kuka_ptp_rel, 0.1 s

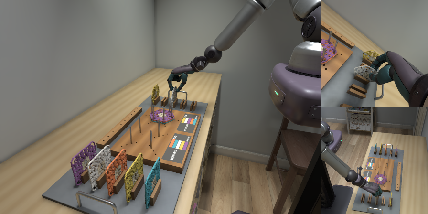R joints 75 63 37 106 -52 -15 -11, 508 -270 103, 24 0 -97, 97 1 24, 14, tips 15 32 125, 24 61 126, 7 61 125, -10 40 66, -21 39 59. Torso joints 806. Base. Camera 277 588 421, 30 -85 -43, -94 -34 0

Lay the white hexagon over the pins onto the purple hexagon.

GRIP(14.2)
